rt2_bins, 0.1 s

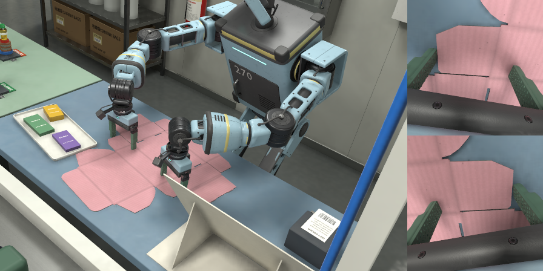R 635 -138 15, -1 5 -100, 12 -99 -5, 101. L 637 148 15, -1 -4 -100, -12 -99 4, 101. Base. Camera 1375 912 933, -62 -55 -56, -72 68 12

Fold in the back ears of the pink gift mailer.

0 127 128 130 128 122 127 23 128 128 129 128 122 129 23 128 128 128
